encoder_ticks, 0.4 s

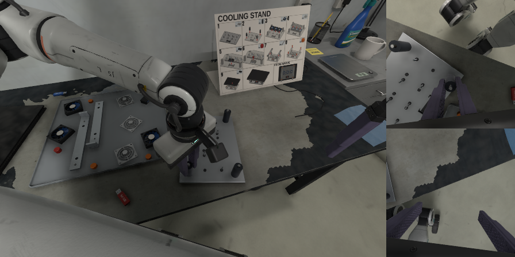R joints -26 132 27 116 -57 70 -141, 392 -295 168, 0 0 -100, 0 -100 0, 128. L joints 101 29 -104 125 -87 78 154, 325 80 60, 0 0 -100, -86 51 0, 22. Torso joints 207. Base. Head 15 52. Camera 143 19 470, 60 16 -78, 25 -97 0
1753,3555,2357,3364,1398,2845,449,128,3196,2376,870,3466,1060,2935,3796,22,207,0,0,2048,2213,2635

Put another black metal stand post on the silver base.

1752,3556,2357,3364,1398,2845,449,128,3192,2375,866,3466,1053,2932,3797,0,207,0,0,2048,2212,2635
